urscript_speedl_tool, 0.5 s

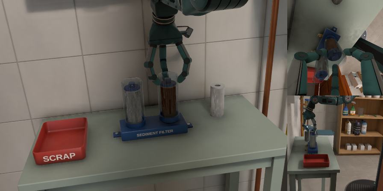R 46 296 788, 3 97 -24, 11 -24 -96, 52, tips 0 -34 151, 29 17 151, -30 17 151. Camera 454, -3 40 92, 100 7 0

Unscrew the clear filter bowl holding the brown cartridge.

speedl(in_tool([0.001, 0.000, 0.005, -0.01, -0.11, 0.41]), a=5)
rq_move(155)
set_thumb([0.000, -0.060, 0.023])
set_index([0.072, 0.040, 0.041])
set_middle([-0.072, 0.044, 0.041])
